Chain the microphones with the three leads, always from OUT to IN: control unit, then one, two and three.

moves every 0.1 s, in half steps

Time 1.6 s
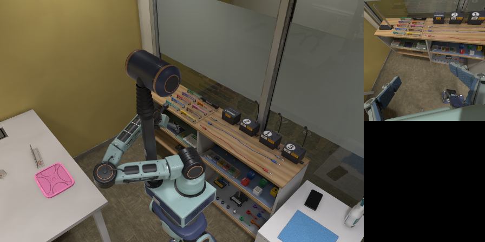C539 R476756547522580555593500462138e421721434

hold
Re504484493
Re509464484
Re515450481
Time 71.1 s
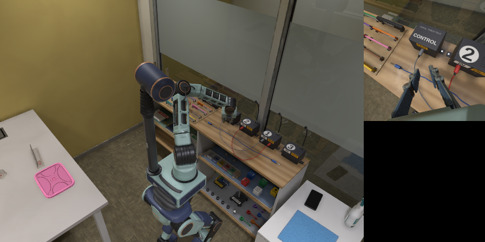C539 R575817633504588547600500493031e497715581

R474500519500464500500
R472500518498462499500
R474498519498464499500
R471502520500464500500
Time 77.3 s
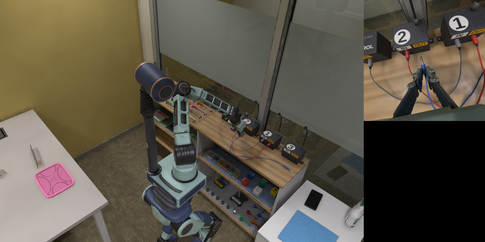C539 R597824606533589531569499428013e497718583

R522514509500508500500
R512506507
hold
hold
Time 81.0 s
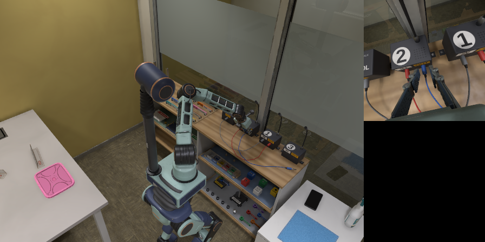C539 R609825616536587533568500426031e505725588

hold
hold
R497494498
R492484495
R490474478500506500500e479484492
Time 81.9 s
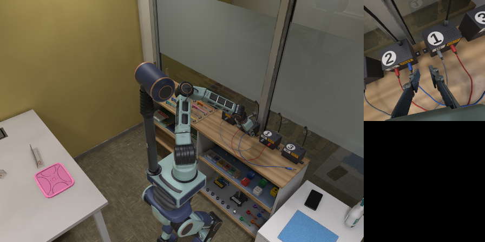C539 R611817599542587526552500415031e501720585

R562498411499536502500
R567500415499534502500
R570500414500534500500e554522508
R571500417500534500500e557526507
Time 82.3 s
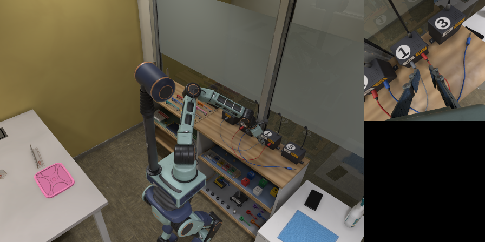C539 R626817580546588514529501404031e512723586

R568500417500532500500e559526504
R569498416500532500500e563528501
R569500416500534500500
R568502417498534499500
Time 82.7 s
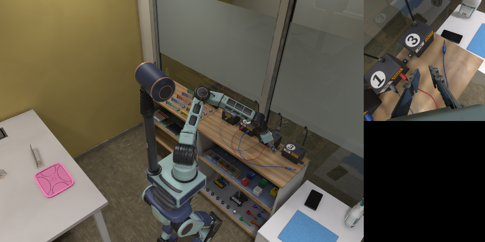C539 R641817562548588503504501400031e526729586

R568508417500534500500
R563516421500534500500
R553524429500532500500
R540526447500526500500
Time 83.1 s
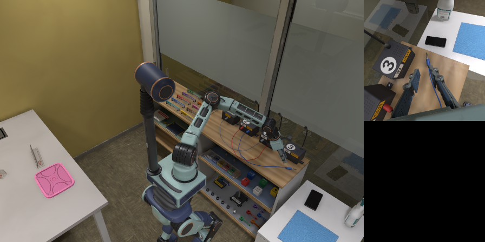C539 R653821546546588491480501402031e541737583

R526522466500518500500e529536499
R513514482498510499500
hold
hold
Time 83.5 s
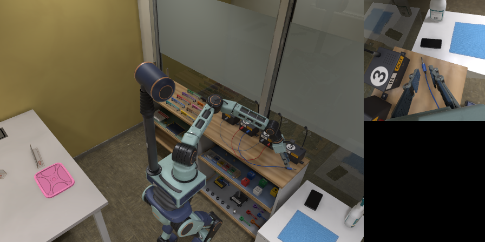C539 R656824543545588487473500404031e545742583

hold
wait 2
R504510500
R510522499
R513534498501498498500
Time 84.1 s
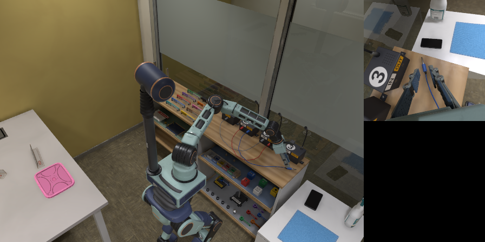C539 R657826543546588487474500404031e546743583

R513540498
R507534500
R503526502
hold
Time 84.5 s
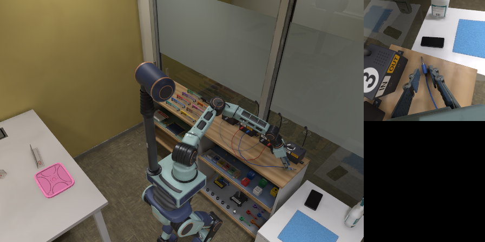C539 R659833543546588488474501403031e548746582

R500504500
hold
hold
R500500500500500500469
hold
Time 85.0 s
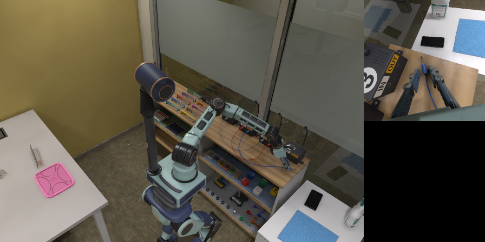C539 R659834543546588488474501403027e548746582

hold
hold
hold
hold
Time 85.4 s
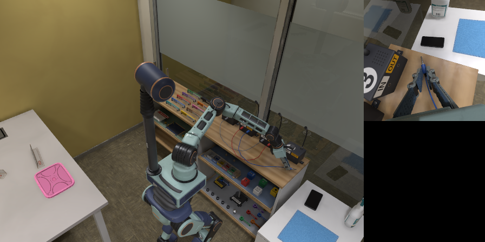C539 R659834543546588488474501403013e548746582

R500494500
R500484500
R497464501500496500500
R491442504500486500500
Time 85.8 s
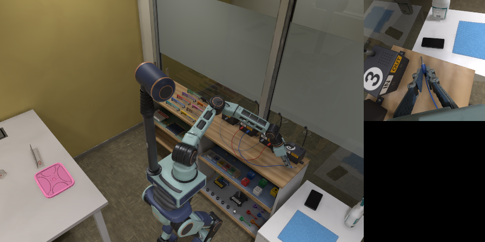C539 R658828543547588489477501403013e548744582

R485436505500478500500
R481448507500470500500e485450486
R481468507499466502500
R485478505498464499500
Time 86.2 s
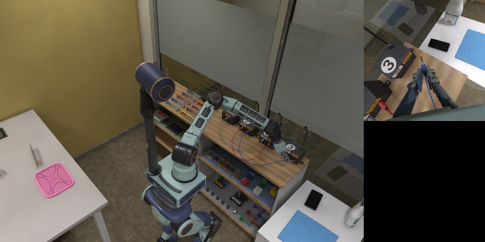C539 R654818544548588500500500400013e544733579

R485488502500464500500
R483494504500464500500
R483498504500464500500
R485500502500466500500
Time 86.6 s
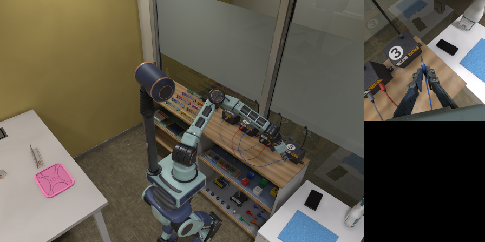C539 R651817545546588513527501404013e545725574

R485502502499464502500
R486504503497464501500
R486508508498464499500e515494483
R488512509500464500500
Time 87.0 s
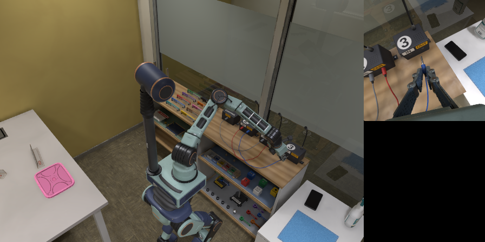C539 R648818546541588524551500414013e548722569

R490522515500466500500
R498534522500470500500
R505536526500478500500
R512524522500488500500
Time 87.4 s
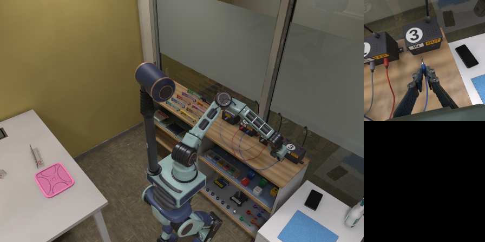C539 R648825551535588532567501426013e553724567

R512510515
hold
hold
hold
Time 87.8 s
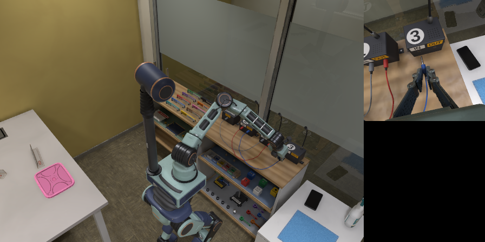C539 R649826552535588532568500426013e555726567

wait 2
R505498508500502500500
R508498514501504498500
R510498518
R513498517
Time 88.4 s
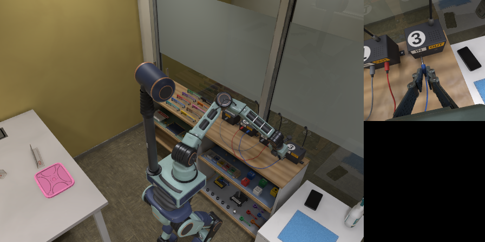C539 R650825555536588532567500425013e554726568

R515498514
R516500512
R516500512501502498500
R514498516
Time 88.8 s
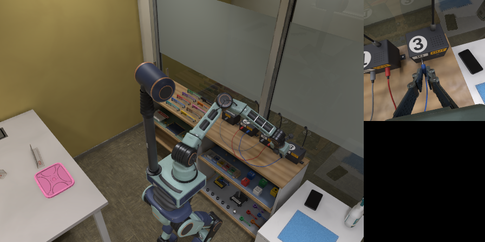C539 R653825558536588532566500425013e555728568

R516496517502500497500
R520496522e503512507
R519498523
R521498527503500495500
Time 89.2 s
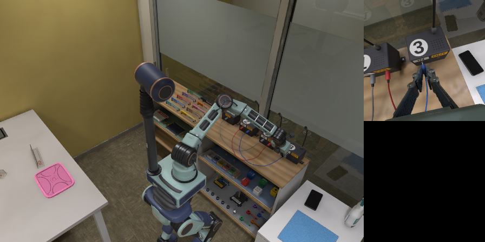C539 R655825560536588531566500425013e556730569

R524498529
R523498528
R516498524505498496500
hold
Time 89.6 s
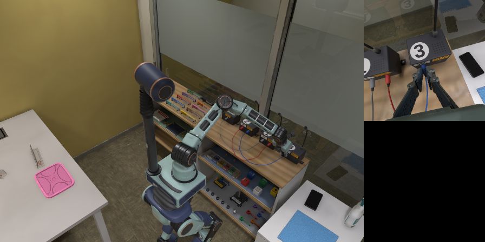C539 R657825561536588531566500425013e556731569

hold
R509498515
R506498509
R502500504
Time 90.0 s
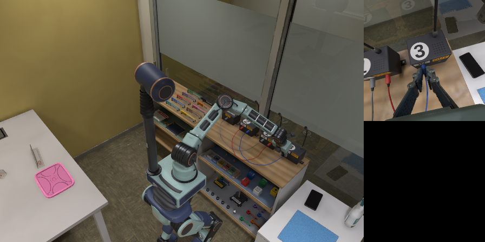C539 R657825561537587532566500425013e556730569

R498500499
R498500499
R498500499
hold
hold
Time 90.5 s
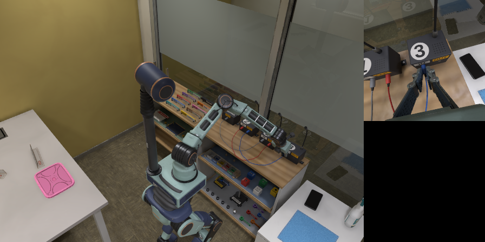C539 R657825561538586533566500425013e556729568

R498500499500500500540
R498500499500500500540
R500498500500500500540
R500500500500500500540
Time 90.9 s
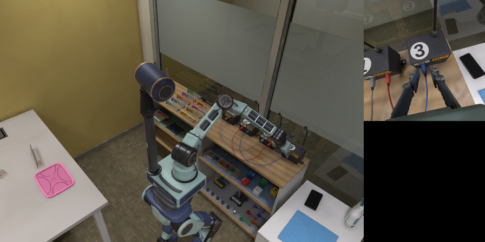C539 R657825561538586533566500425040e556729568

R500500500500500500530
hold
hold
hold
